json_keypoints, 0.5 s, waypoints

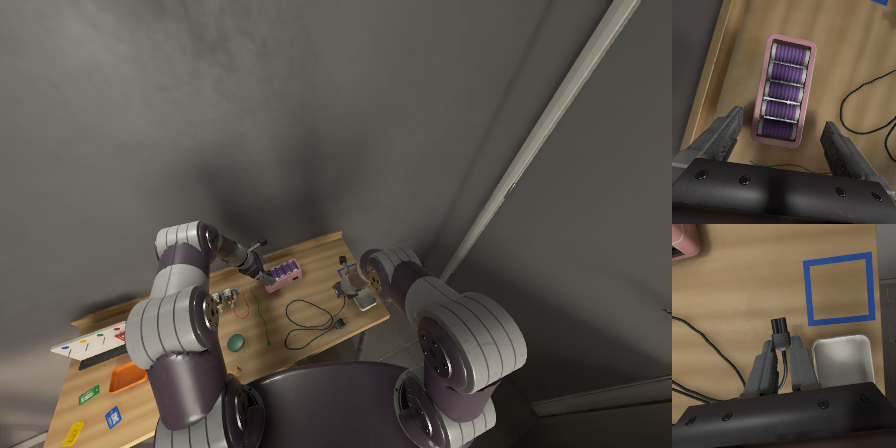R 453 -66 907, 34 16 -93, 41 -91 -1, 19. L 530 224 955, 18 -38 -91, -90 -44 0, 94. Base. Camera 24 -5 1721, 70 -6 -72, -8 -100 0
{"right": {"points": [412.5, -84.8, 1017.9, 445.1, -48.1, 906.7, 461.1, -83.5, 906.5]}, "left": {"points": [508.3, 269.4, 1064.4, 479.1, 199.3, 955.4, 581.6, 249.3, 955.5]}, "base": [0.0, 0.0, 0.000]}

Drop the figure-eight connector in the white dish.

{"right": {"points": [396.6, -163.0, 1013.7, 429.3, -133.4, 901.2, 440.5, -159.0, 901.2]}, "left": {"points": [477.5, 280.8, 1093.8, 447.7, 210.7, 985.0, 550.2, 260.5, 984.5]}, "base": [0.1, 0.2, -0.001]}
